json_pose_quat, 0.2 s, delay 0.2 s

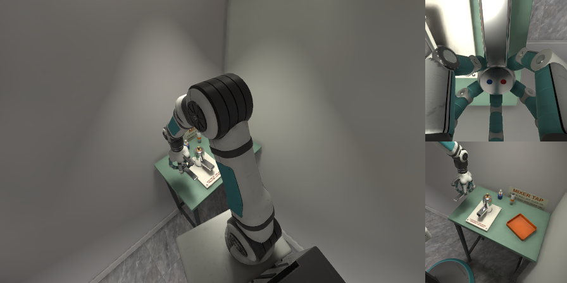R 506 93 186, 0 -1 -100, 60 80 -1, 37, tips 0 -33 145, 33 -10 145, 15 21 146, -12 17 145, -24 -7 145. Base. Head -26 47. Camera 13 153 887, 61 -30 -73, -44 -90 0
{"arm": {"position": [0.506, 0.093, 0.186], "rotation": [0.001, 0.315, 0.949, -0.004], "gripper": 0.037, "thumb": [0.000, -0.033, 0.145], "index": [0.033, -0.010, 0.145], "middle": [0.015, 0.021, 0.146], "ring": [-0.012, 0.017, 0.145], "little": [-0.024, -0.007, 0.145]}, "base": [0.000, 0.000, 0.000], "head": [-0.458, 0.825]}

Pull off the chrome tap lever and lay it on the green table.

{"arm": {"position": [0.504, 0.096, 0.084], "rotation": [-0.001, 0.315, 0.949, -0.002], "gripper": 0.023, "thumb": [0.000, -0.003, 0.128], "index": [-0.009, 0.002, 0.117], "middle": [-0.011, -0.015, 0.112], "ring": [0.013, -0.015, 0.113], "little": [0.017, 0.006, 0.112]}}
